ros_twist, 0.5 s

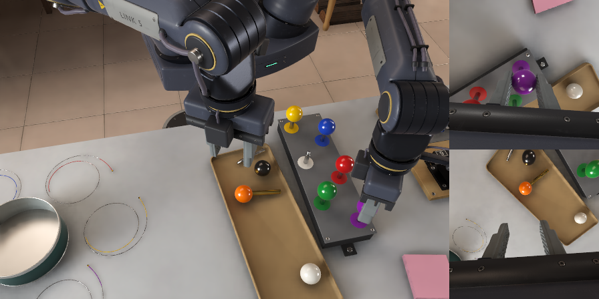R 556 -215 202, -2 6 -100, 70 72 3, 45. L 674 -7 87, 11 -4 -99, 70 -71 10, 34. Camera 870 -350 664, -56 22 -80, 37 93 0

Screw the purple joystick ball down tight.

right_twist: {linear: {x: 0.000, y: 0.000, z: 0.000}, angular: {x: 0.00, y: 0.00, z: 0.00}}
right_gripper: {position: 0.045}
left_twist: {linear: {x: 0.000, y: 0.002, z: -0.001}, angular: {x: 0.22, y: -0.06, z: -2.07}}
left_gripper: {position: 0.000}
